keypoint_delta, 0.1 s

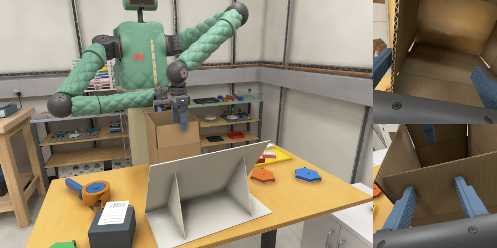R -99 309 1152, 30 31 -90, -95 0 -31, 56. L -39 294 960, 0 100 0, -31 0 95, 110. Base. Camera 570, -1 30 95, 100 3 0

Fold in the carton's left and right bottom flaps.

R504501486500500499500501499 L495502514502500496499501505 B500500500
